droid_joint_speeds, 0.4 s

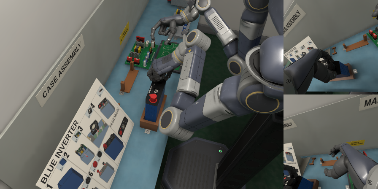R joints 11 -4 29 115 56 -84 1, 411 -231 253, 20 74 -64, 97 -25 0, 50, tips 15 14 124, 24 79 125, 6 80 125, -10 40 66, -21 39 60. L joints -7 35 -72 101 -5 -114 90, 359 -51 204, 0 0 -100, -96 -29 0, 32, tips 15 -23 124, 24 -71 125, 7 -70 125, -10 -40 66, -21 -39 60. Torso joints 687. Base. Camera 253 622 950, 16 -59 -79, -96 -29 2

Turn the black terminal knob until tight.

[0.00, 0.01, 0.00, 0.01, 0.00, -0.01, 0.01, 0.48, 0.000, 0.000, 0.000, 0.000, 0.000, 0.000, 0.000, 0.000, 0.000, 0.000, 0.000, 0.000, 0.000, 0.000, 0.000, -1.05, -0.48, 1.51, -0.16, -0.92, -0.03, -0.38, 0.67, 0.000, 0.000, 0.000, 0.000, 0.000, 0.000, 0.000, 0.000, 0.000, 0.000, 0.000, 0.000, 0.000, 0.000, 0.000, -0.003, 0.000, 0.000, 0.000]
